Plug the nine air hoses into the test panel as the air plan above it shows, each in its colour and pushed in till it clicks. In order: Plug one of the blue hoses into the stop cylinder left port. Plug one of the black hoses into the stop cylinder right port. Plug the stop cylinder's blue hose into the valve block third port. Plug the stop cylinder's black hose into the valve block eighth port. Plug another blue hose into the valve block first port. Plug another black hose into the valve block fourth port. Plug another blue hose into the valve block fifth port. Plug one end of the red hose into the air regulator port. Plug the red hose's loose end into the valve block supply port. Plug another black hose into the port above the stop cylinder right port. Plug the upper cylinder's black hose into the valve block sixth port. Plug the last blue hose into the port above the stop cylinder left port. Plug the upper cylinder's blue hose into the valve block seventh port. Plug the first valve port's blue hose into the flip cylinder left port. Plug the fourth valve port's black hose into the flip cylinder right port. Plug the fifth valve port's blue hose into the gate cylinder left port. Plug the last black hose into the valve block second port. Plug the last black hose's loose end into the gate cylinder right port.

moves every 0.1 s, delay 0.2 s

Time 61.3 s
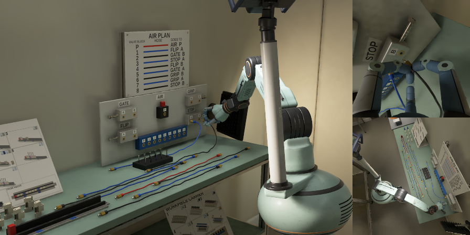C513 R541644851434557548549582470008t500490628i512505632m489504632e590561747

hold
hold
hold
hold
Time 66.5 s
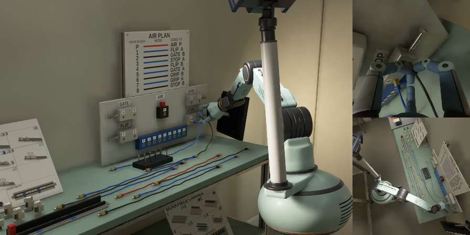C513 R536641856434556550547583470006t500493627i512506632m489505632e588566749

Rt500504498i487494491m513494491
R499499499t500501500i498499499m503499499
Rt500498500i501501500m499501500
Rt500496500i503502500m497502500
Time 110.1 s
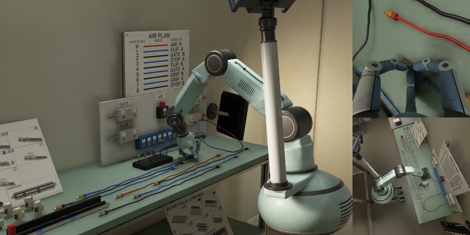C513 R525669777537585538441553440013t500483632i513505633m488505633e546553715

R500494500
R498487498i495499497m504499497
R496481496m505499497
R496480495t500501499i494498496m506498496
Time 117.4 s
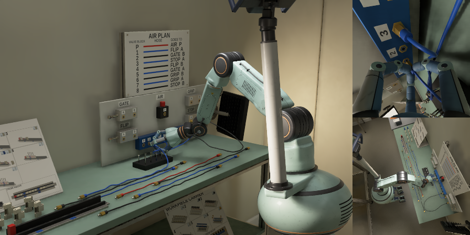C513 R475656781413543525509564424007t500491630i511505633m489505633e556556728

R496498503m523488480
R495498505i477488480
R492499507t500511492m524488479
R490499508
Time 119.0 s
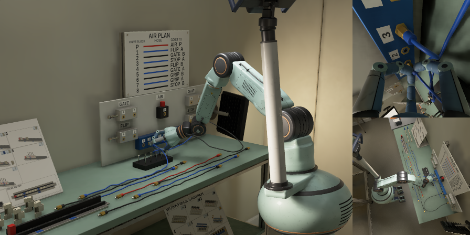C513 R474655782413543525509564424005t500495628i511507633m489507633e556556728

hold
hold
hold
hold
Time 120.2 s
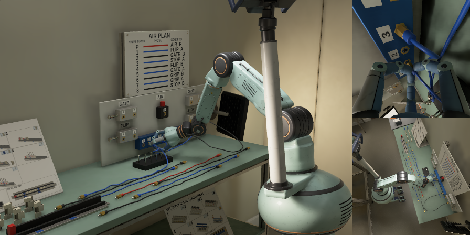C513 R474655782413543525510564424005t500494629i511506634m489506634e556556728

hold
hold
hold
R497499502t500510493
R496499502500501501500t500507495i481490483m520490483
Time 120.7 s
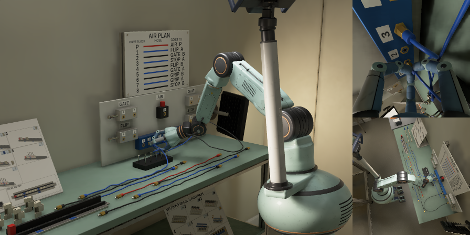C513 R474655781413543525510564424005t500493629i511506634m489505634e556556727

R500500499501502502500t500498500i492496492m508496492
R504501496502503502500t500491503i501501498m499502498
R510502491502503502500t500491504i503503499m497504499
R515502488502504503500t500491504i503505499m497505499
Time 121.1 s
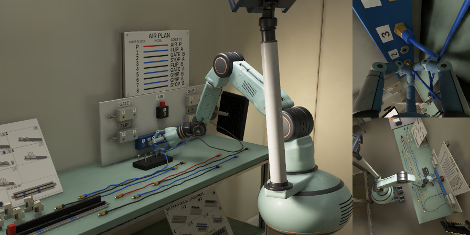C513 R474655781413542527508564424005t500493629i511505634m489505634e556556727

R510502492t500497502i502504500m498504500
R503501497i501501500m499501500
Rt500501500
Ri500500501
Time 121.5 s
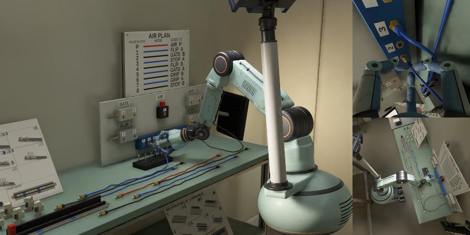C513 R479656778413538532502566425017t500483633i514508632m486508632e556555726

hold
hold
hold
R500501499t500504499i497499500m503498500
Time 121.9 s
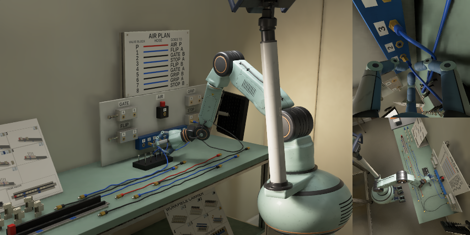C513 R479656778413538532502566425017t500484633i514508633m486509632e556555726

Rt500505500i495498500m504497500
Rt500505500
R500500499t500504500i495498500m504497500
Rt500505500i495498500m504498500
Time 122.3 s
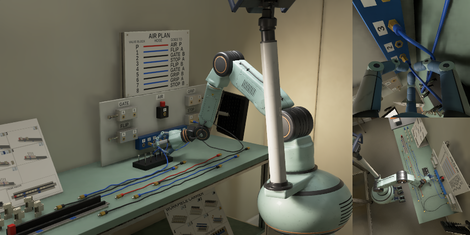C513 R479656777413538532502566425012t500487632i512507633m487507633e555555726

Rt500505500i495498500m505498500
R500498501t500505500i495497500m505498500
R499497503t500506499i494497499m506497499
R496497505t500506499i499499499m501500499
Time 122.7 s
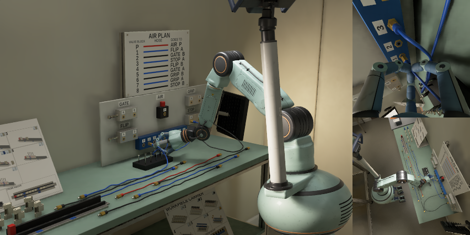C513 R479656777413538532502566425003t500492633i508505634m490505634e555555726

R493498507t500504497i495497496m505497496
R491499508t500507494i490493492m510493492
R491499508t500509492i485489488m515490488
R490499509t500510492i484488488m516490488
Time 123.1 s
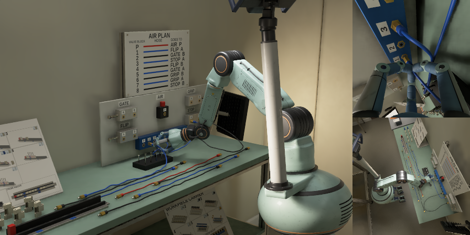C513 R478655778413538532502566425001t500496634i507506634m491506634e556555726

R489499510
R490499509
R493500506
R498501501
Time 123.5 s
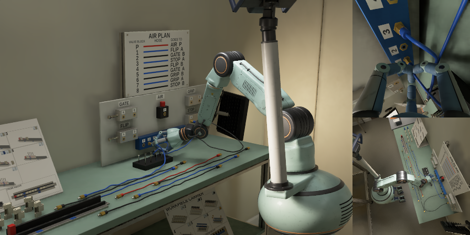C513 R477655780413539531502566425000t500497632i506506632m492506632e555555727

R502502497
R501502498
R499501500
hold
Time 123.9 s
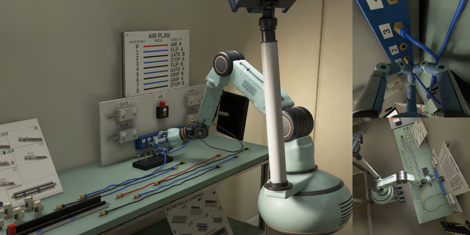C513 R477655779413538532502566425000t500496632i506506633m492505633e556555726

hold
hold
hold
hold
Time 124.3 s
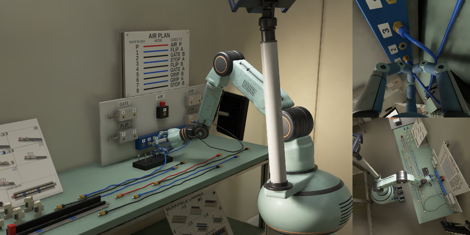C513 R478655779413538532502566425000t500496633i506505633m492505633e556555726

hold
hold
R500500500
hold
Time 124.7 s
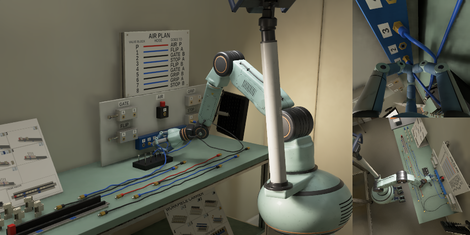C513 R478655779413538532502566425000t500496633i506505633m492505633e556555726

hold
hold
hold
R500500500
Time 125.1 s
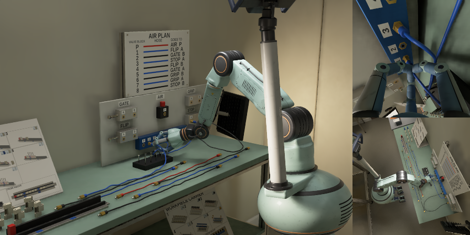C513 R478655779413538532502566425000t500496633i506505633m492504634e556555726

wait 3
Rt500509492i486490488m515492488
R498501501t500501496i494495493m507496493
Rt500490498i505501497m497502497
Rt500486500i511505499m492506499
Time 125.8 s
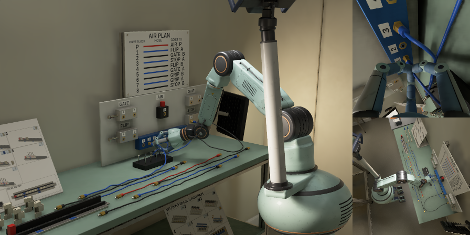C513 R478655779413538532502566425000t500496633i506505634m492504634e556554726

R499500501t500486501i511506500m491507500
Rt500492501i509505501m492505501
Rt500498500m497502501
hold
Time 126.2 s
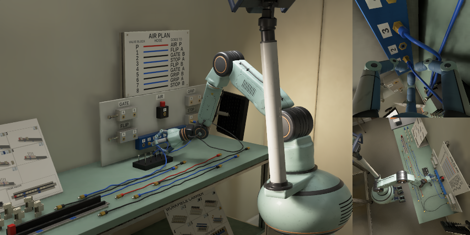C513 R477655779413538532502566425020t500481632i515509632m485509632e556555726

Ri501501501
hold
R502498499499501499500i500500501
R506495497495504495500
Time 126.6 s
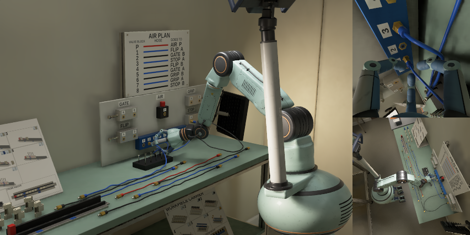C513 R477655779413538532502566425025t500481632i519511632m483510633e556555726

R511489495490507491500i499499500
R517481490487511486500
R520473485486514484500
R519464479487516485500i499499500
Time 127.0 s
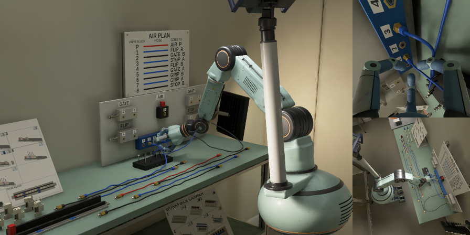C513 R481652778420549534502558419024t500481632i518510633m483510633e557549723

R517460475489517487500
R515460472491518487500
R514469471491518486500
R512485474492517487500
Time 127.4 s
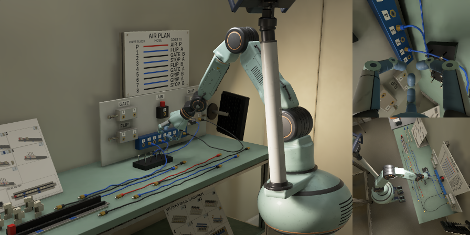C513 R490638769441570540491544410023t500481632i517510633m483510633e565530706

R511499478494516487500
R510506480496516486500
R511520475496519482500
R513536471497522478500
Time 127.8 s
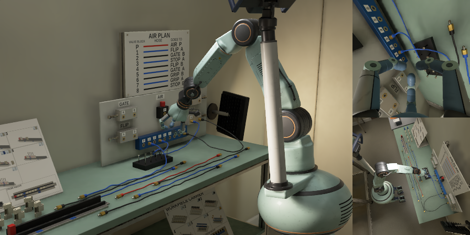C513 R496632759466583544476537410023t500481632i517509633m483510633e570522694

R512545474500523475500
R512547479502522475500
R509537489503516482500
R506525499502509490500
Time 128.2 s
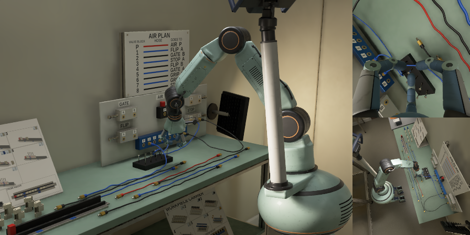C513 R503647748508588546462546420023t500481632i517509633m483510633e557529693

R504512503501504496500
hold
hold
hold
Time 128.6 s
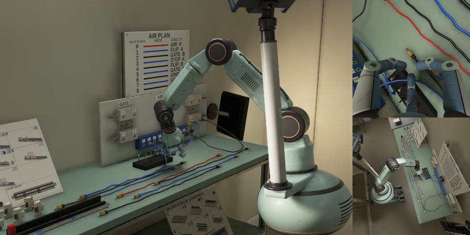C513 R506656747526585546458553426023t500481632i517509633m483510633e545540695

R504509505
R508518510500499500500
R510525513
R509526513500499500500
R507520509
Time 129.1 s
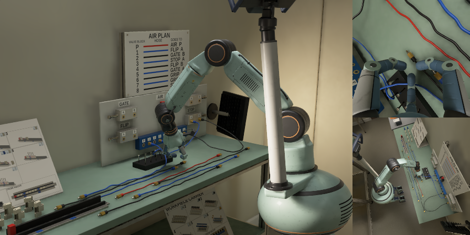C513 R508660749526585546459553426023t500481632i517509633m483510633e544542697

R504513504t500504500i495498500m504497500
R501507501
Rt500504500i495498500m504498500
R500503501t500499500i495498500m500501500
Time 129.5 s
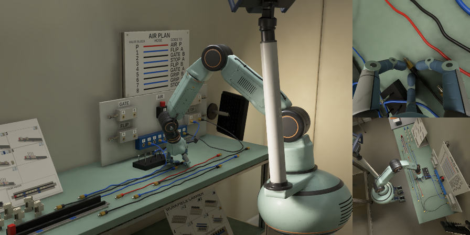C513 R510669753525585547460553425021t500481632i516508633m484509632e542547701

R501504501i495498500m500502500
Rt500499500i499501500m501501500
R500504501t500503499i496499497m506499498
R500500501
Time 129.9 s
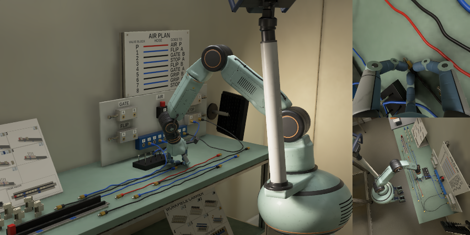C513 R510669753525585547460553425014t500483632i511505633m486506632e541547701

R500494500
R499486498
R497480495t500502499i494498496m505499497
R497481494m506498497
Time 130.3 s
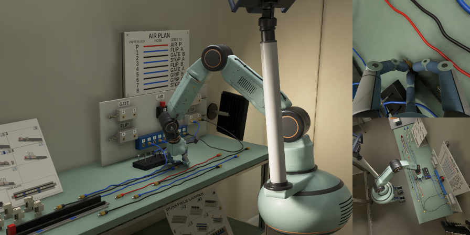C513 R510668753525585546460553425012t500485631i511505632m487506632e542546701

R497484496t500502499i493498495m506498496
R498491498i492498495m507498496
Rt500502499i491497494m508497495
Ri490497493
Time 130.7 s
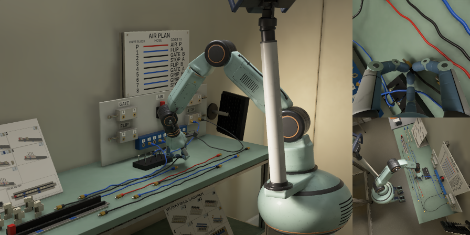C513 R509660751525585547460553425010t500487630i512504632m488505631e545542698

Rt500502499i489497493m509497494
Rt500502499i488497492m510497494
Rt500503499m511496493
Ri487496491m512496492
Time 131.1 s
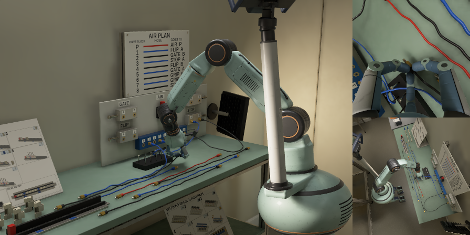C513 R509660751525585547460553425009t500488630i511504632m488505631e545541698

Ri487496490
R500499500i486496490m513496491
R501493500499497503500t500503498i488496491m511496492
R502484502498493507500
